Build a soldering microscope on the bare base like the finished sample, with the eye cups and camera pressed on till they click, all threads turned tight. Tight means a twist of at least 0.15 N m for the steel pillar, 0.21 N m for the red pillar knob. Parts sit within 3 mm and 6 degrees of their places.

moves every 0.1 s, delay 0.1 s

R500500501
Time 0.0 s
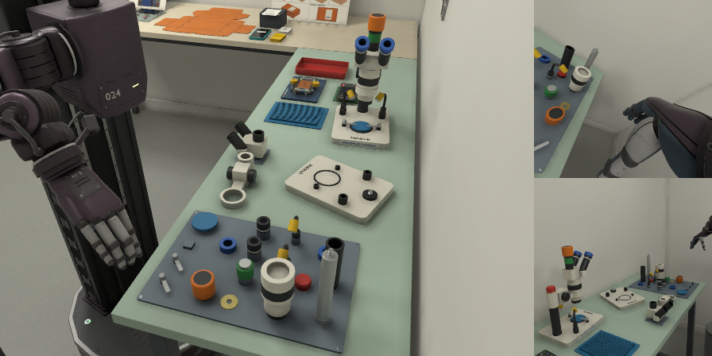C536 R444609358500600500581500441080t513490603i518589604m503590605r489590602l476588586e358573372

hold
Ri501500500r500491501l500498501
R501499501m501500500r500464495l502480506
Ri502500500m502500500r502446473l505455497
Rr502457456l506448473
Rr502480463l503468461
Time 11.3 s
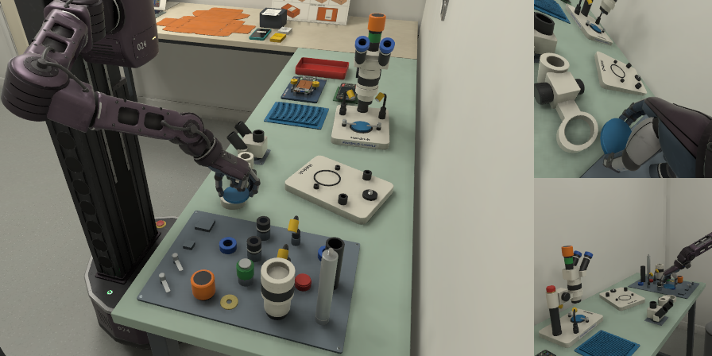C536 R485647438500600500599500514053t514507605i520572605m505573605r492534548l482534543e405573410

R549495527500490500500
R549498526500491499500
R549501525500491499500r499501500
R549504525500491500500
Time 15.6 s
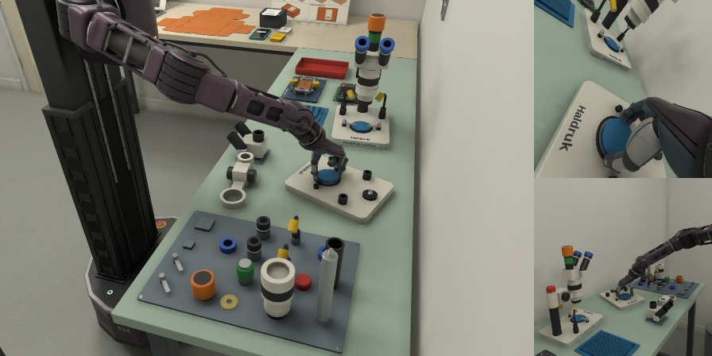C536 R539656466505599489588501548053t513507604i520572605m505573605r491536547l482535543e460582442

hold
R499500502
hold
R499499501
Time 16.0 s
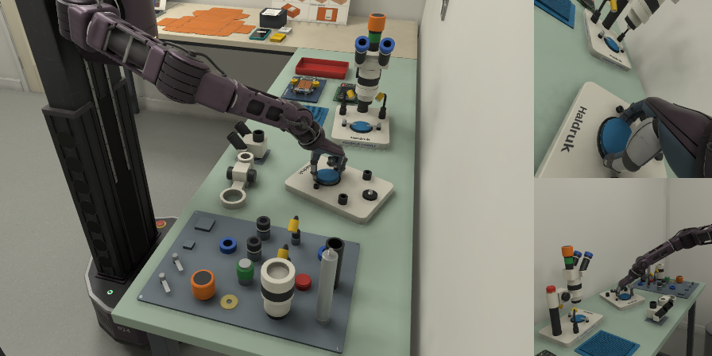C536 R538656466506599489588500547053t513507604i520572605m505573605r491536547l482535543e460582442

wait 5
R500500501t501516499i499492500m500492499
Rt500506500i500497500m500497500
Rt500499500i500501500m500501500
Rt500497500i500503500m500503500
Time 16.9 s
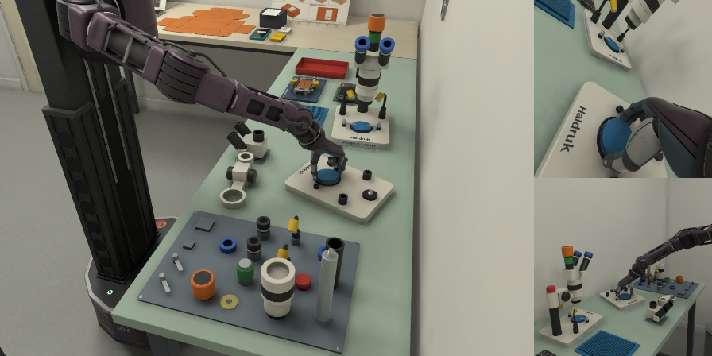C536 R538656466505599489588501548054t513506604i520572605m505573605r491536547l482535543e460582442

Rt500496500i500505500m500505500
Rt500491500i500510500m500510500r500499503l500500502
Rt500493500m500511500l500498504
R499499501t500496500i500503500m500503500r501497504l500499503
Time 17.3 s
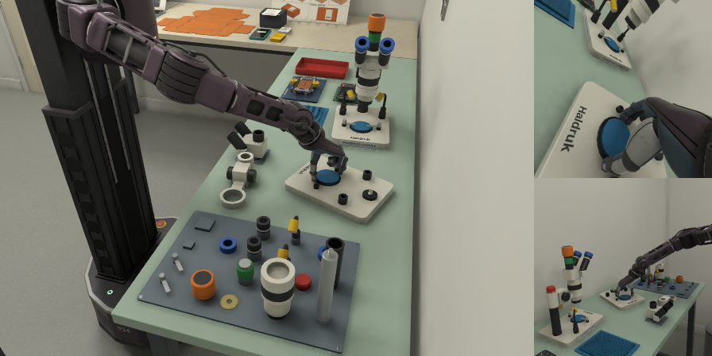C536 R538656466505599489588501548065t513501604i520578605m505579606r491535548l482535544e460582442

Ri500499500m500498500r500499505l501498504
Rt500501500i500498500
hold
R500498501r500500502l500500502
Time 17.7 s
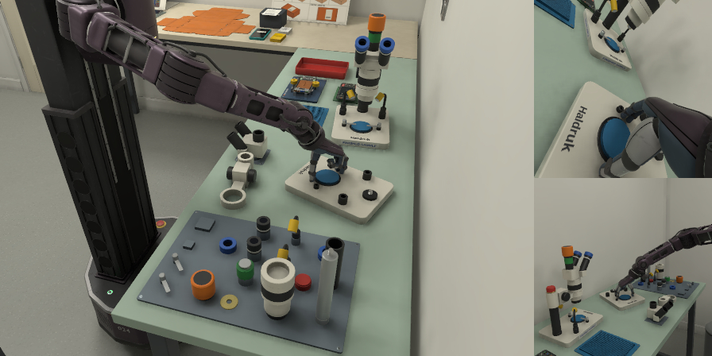C536 R538656466505599489588501548071t513497604i520581605m505581606r492533554l482533548e460582442

R500496501r500500501l500500501
R499491501
R499488501
R499488501
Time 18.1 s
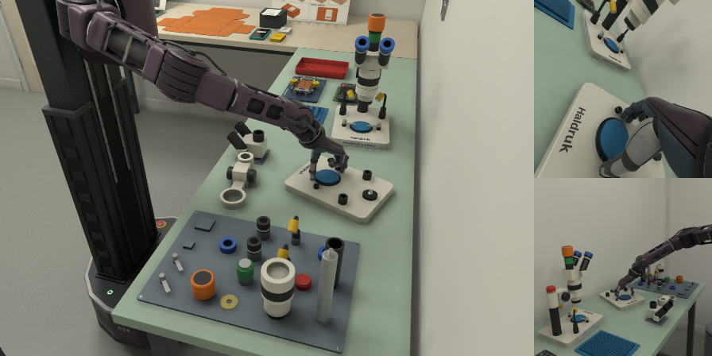C536 R538654466505599489588501548070t513498604i520580605m505581606r491533555l482533550e460581442

R499490502
R499494501
hold
R500499501
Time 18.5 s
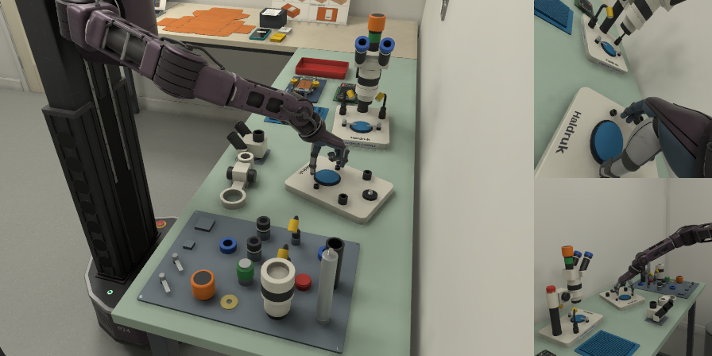C536 R538651466505599489588501548070t513498604i520580605m505581606r491533555l482533550e459578440

hold
hold
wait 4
R493497496499498500500t500513500i500488500m500489500
R485495490499496500500
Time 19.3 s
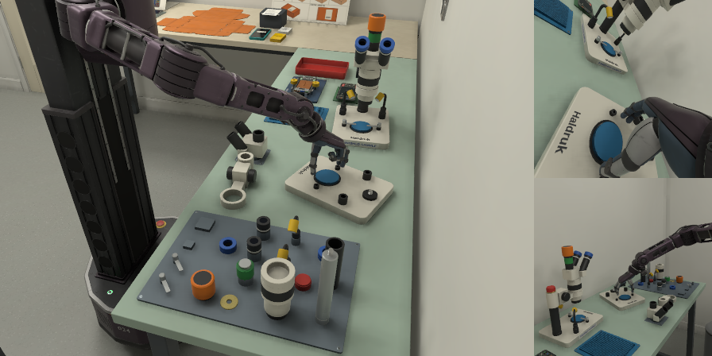C536 R538651466505599489588501548070t513498604i520580605m505581606r491533555l482533550e459578440

R473493480499493499500t500512500i500489500m500489500
R464492473500490499500t500511500i500489500m500488500
R457493469500489500500t500511500i500489500m500488500
R455495468499488500500t500503500i500499500m500498499e459496469
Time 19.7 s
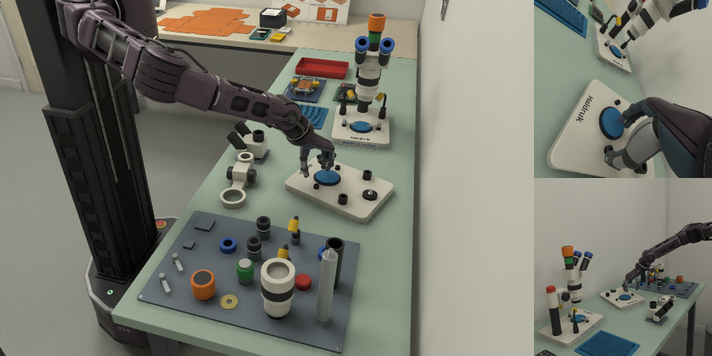C536 R528648458508599488583500556042t513512605i520566606m505567606r491533555l482533550e450576430

R454498466499488500500t500509498i500496499m500496498r500501499l500500499
R454500466499489500500t500499500i500498500m500498500r500501500l501500500
R454502466500490500500t500506499i500493499m500494499
R454502465500490500500t500500501i500498500m500498501r500500501l500500501
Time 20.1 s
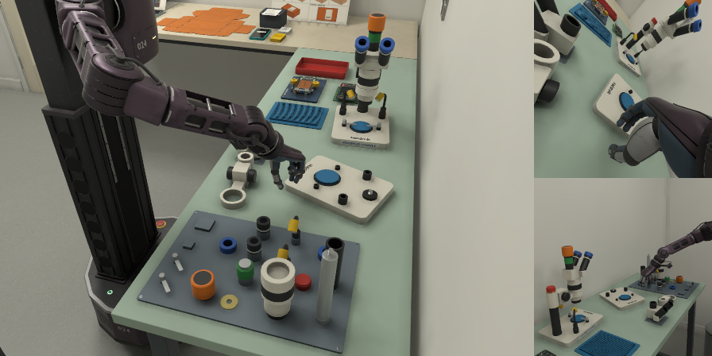C536 R510647443510599488572501569026t513521604i520560605m505560605r492534555l482533549e431576418

R454502465499491499500t500505499i500498499m500498499l499500500
R455502466499492499500t500498500i500501500m500501500l500500501
R455503466499493500500t500499500m501500500l501500500
R455503465499494500500i500501501m500500501l501500500
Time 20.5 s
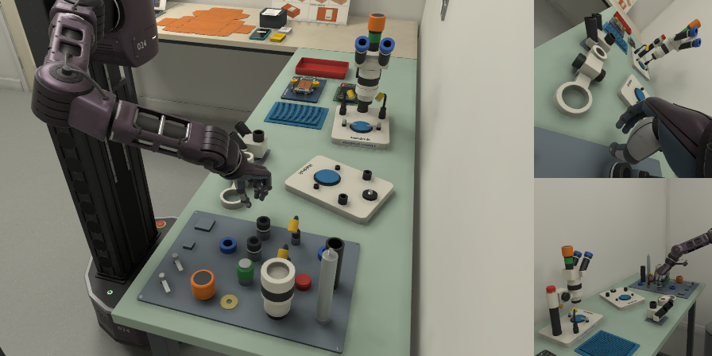C536 R490648428513599489563500578021t513523604i520557605m505557604r492534556l482533550e412577412

R456502465500495499500
R456502466500495499500
R457502467499496500500
R459502469499496500500
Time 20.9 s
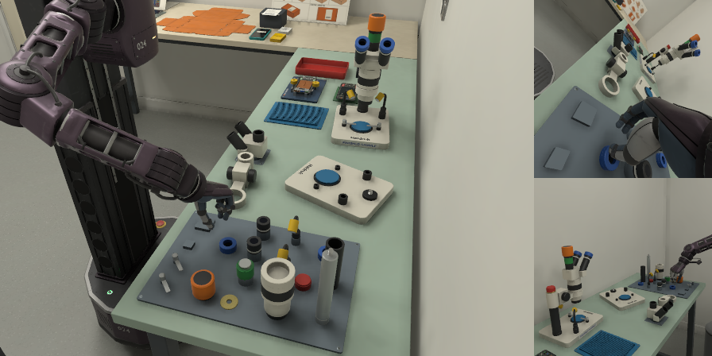C536 R471649412515598490556500583024t513521604i520558606m505557605r492534556l482533550e397575410

R465502473499497500500
R472503478499498499500
R481503486500498500500
R489501492
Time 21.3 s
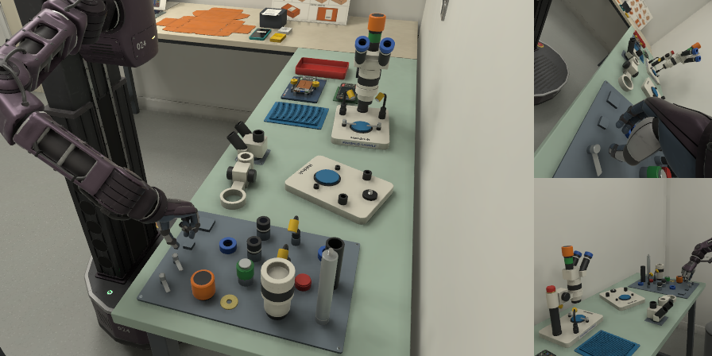C536 R456650400517598490553500585024t513521604i520558606m505557605r492534556l482533550e390573410

R496500497
R499500500
hold
hold
hold
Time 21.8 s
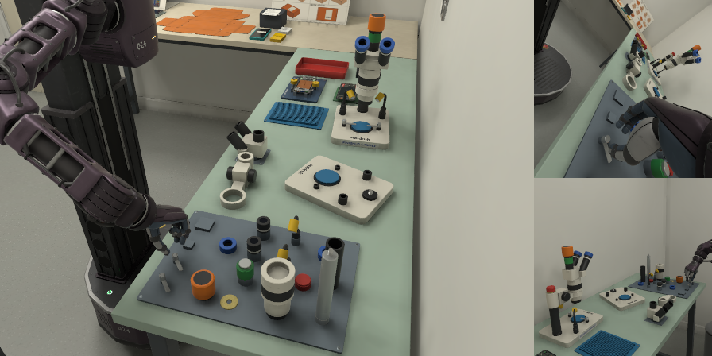C536 R453651398516598490552500585024t513521604i520558606m505557605r492534556l482533550e389573410

hold
R501500501
R502500501
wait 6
R500502502
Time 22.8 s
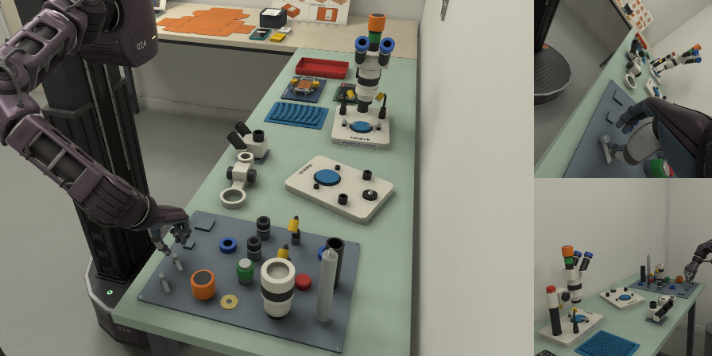C536 R454651398516598490552500585024t513521604i520558606m505557605r492534556l482533550e389573410

R500506502
R500511502499500500500
R500515502
R500513502
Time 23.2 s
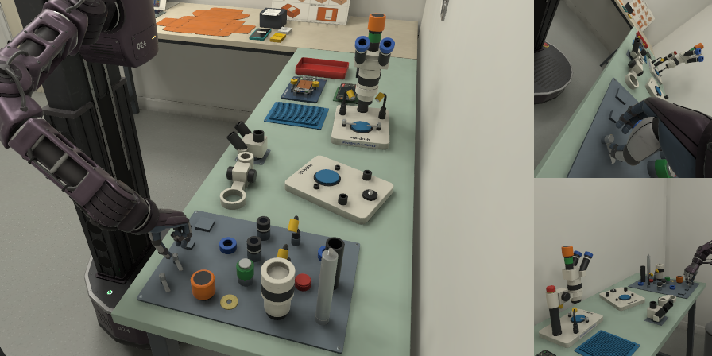C536 R454655398516598489552501585024t513521604i520558606m505557605r492534556l482533550e390574410

R500509501
hold
hold
hold
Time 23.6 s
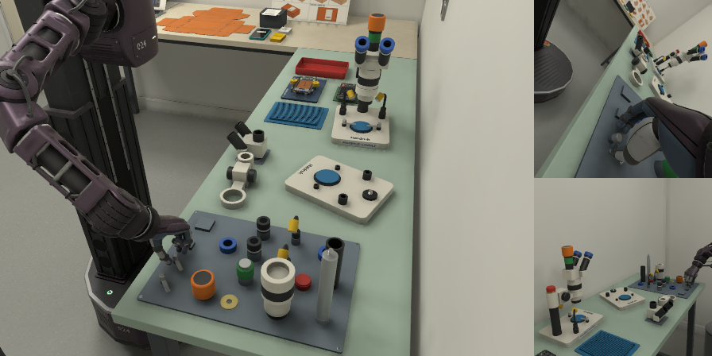C536 R454658398516598489552501585024t513521604i520558606m505557605r492534556l482533550e392576411

Rt500504500i500494500m500495500
hold
Ri500494500m500495500
Rt500503501i500494500m500495500
Rt500503501i500494500m500495500
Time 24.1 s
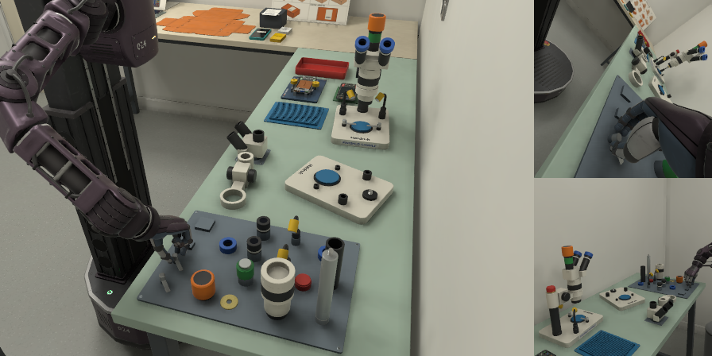C536 R454658398516598489552501585015t513525604i520551606m505552605r492534556l482533550e392576411

Rt500504500i500493500m500495500
Rt500506500i500493500m500495500
Rt500502499i500497499m500495499
Rt500503499i499496498m500498499
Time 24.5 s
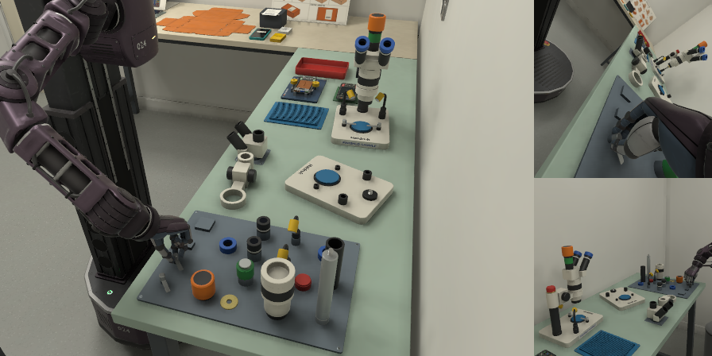C536 R454658398516598489552501585006t513527605i521546607m505546606r492534556l482533550e392576411

Rt501509497i498495498m500498498r500500499l500500499
Rt502516495i498494498m500496498r500500497l500500498
Rt502517495m500495498
Rt502513496i499495498m500496498l501500498
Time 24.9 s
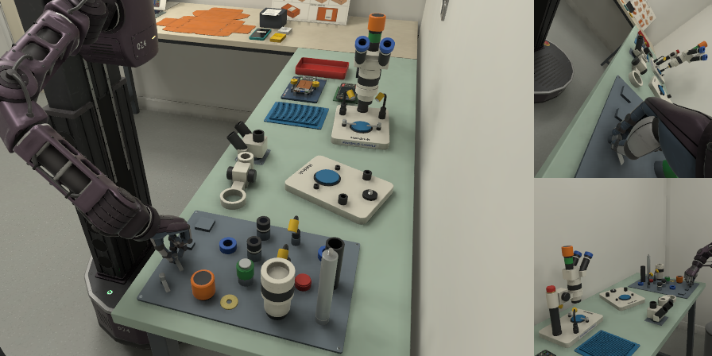C536 R453658398516598489552501585004t512528605i520543606m505545605r492534554l482533549e392576411

Rr500500498l501500498
Rt502513496r500500498
Rr500500498l500500498
Rr500500498l500500498
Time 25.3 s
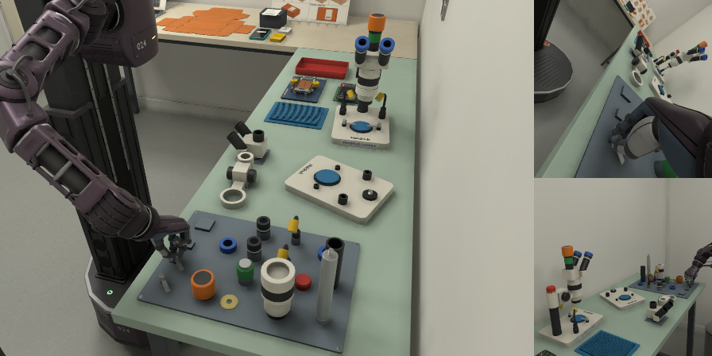C536 R454658398516598489552501585004t512528605i520543606m505545605r492534551l483533546e392576411

R500498501t503514496r500500498
R500496501t503515495r500500498l500500498
R501491502i498494498m499495498r500501498l500501498
R503485503500501499500
R509482509500504499500m500495497r500501499
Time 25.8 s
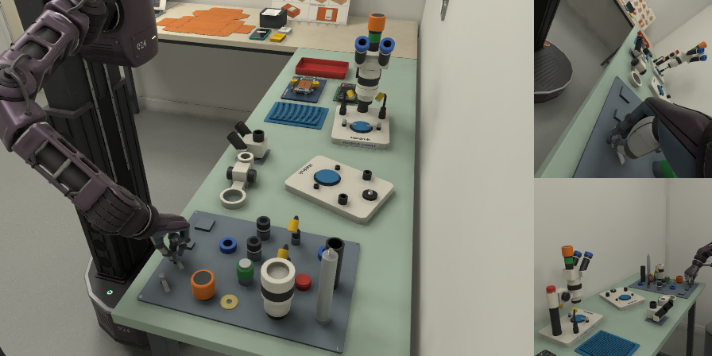C536 R454656398516598489552501586004t512528605i520543606m505546605r492534549l482533544e391575411

R517484517500508500500m500494497r500501499l500501499
R526487525500512501500t503515495i498494497
R534491532500515501500
R539493536500517500500
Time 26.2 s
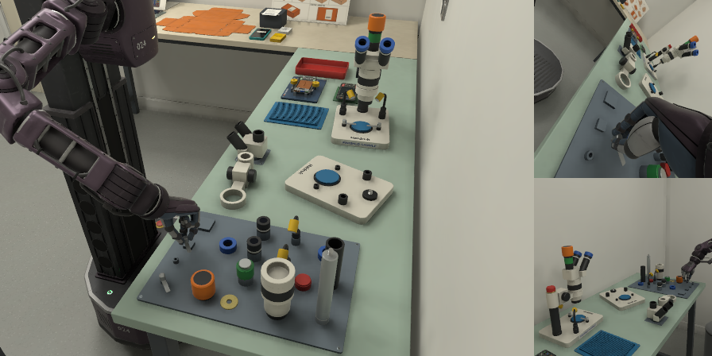C536 R460650405515598487561501579003t512529604i520543606m505546605r492535548l482534543e389573410

R540494538500518499500
R540494539500518499500t503516494r499501499
R539494538501518500500
R540494538501517500500
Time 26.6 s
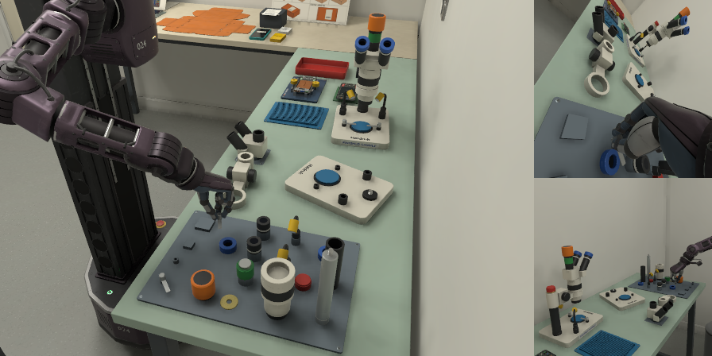C536 R477647420512598484579501562002t512529604i520542606m505546605r492536547l482535543e396575410

R541495537500517500500
R541495536500517499500e542512507
R541496536500516499500
R542497536500515500500
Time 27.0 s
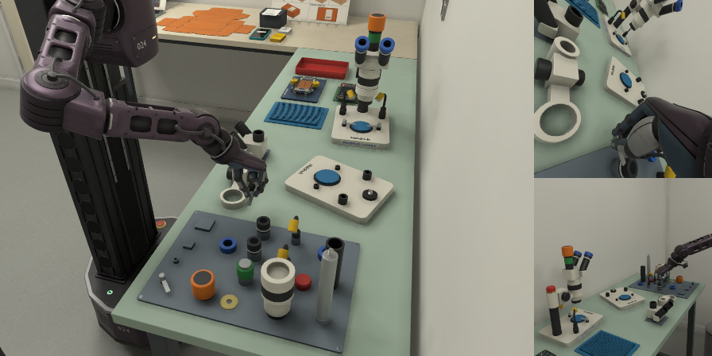C536 R494645436507598482591501541002t512529604i520542606m505546605r491536547l482535543e411579412

R542499535500515500500
R542500534500514499500
R542500534499514499500
R542501533499513500500
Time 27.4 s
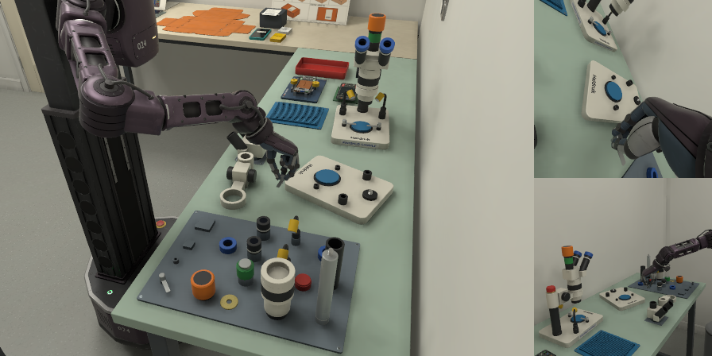C536 R512645451503598481598500520002t512529604i520542606m505546605r491536547l482535543e431587420

R544503533500512500500e547508537
R544505532500512500500e544506541
R543506531500512499500e542506546
R540506529499511499500
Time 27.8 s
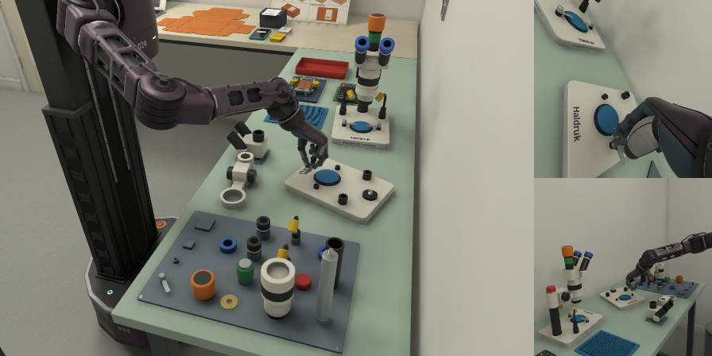C536 R530647464499598481600501502002t512529604i520542606m505546605r491536547l482535543e451591436

R536507525499509500500
R527507518500507500500m500493496
R517505512500505499500
R508502505
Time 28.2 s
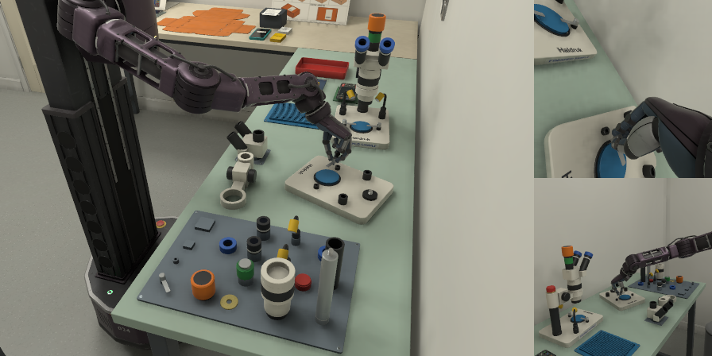C536 R545650475496598481599501488002t512529604i520542606m505546605r491536547l482535542e464592456

R502501502
hold
hold
hold
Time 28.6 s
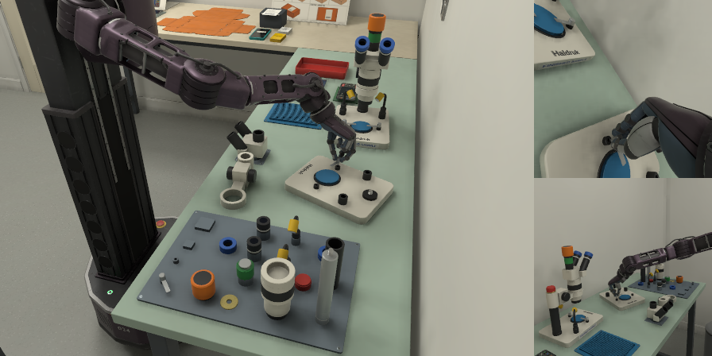C536 R547650476497598481599501486002t512529604i520542606m505546605r491536547l482535542e466593460

hold
hold
R499499500
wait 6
R500501502
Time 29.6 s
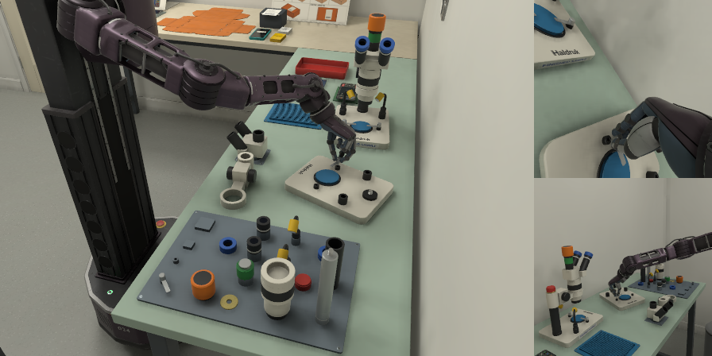C536 R547650476497598481599500486002t512529604i520542606m505546605r491536547l482535542e465593459

R501502503
hold
hold
R499500500
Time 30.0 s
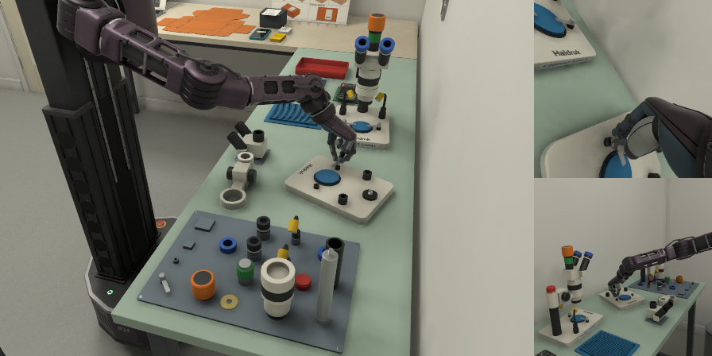C536 R548651477497598481599501486002t512529604i520542606m505546605r491536547l482535542e466593460

hold
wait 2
R499500502
hold
R499501502
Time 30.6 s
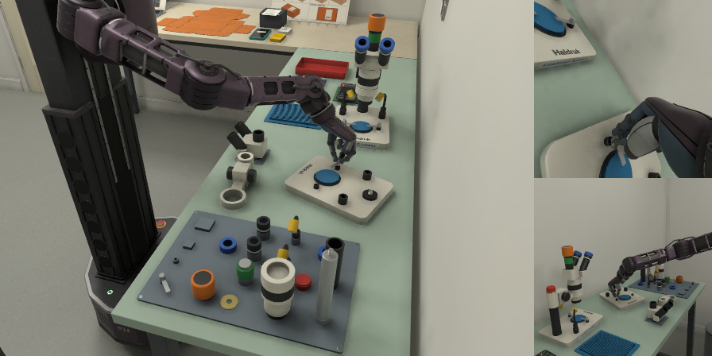C536 R548652477497598481599500486002t512529604i520543606m505546605r491536547l482535542e466593460

R499502501
R500502500
hold
R500500500
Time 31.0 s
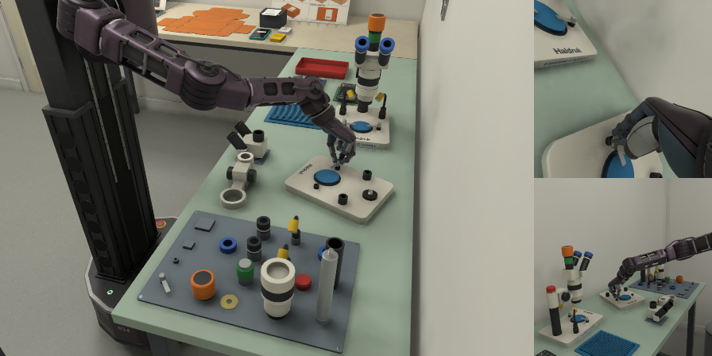C536 R548652477497598481599501486002t512529604i520543606m505546605r491536547l482535542e466594461

R500501500
hold
R499502501
R499504501
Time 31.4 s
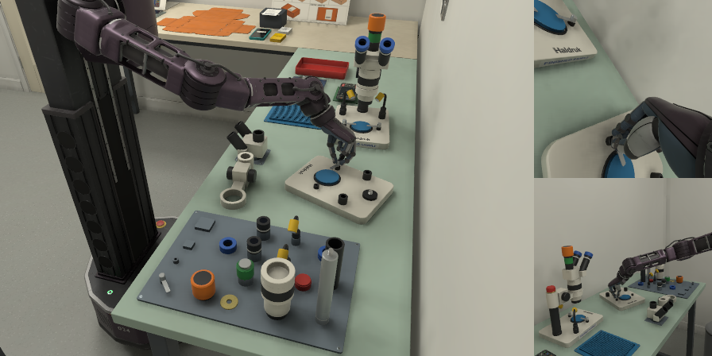C536 R548653477497598481599501486002t512529604i520543606m505546605r491536547l482535542e466594461

R500505501
R500503501
hold
R500499501
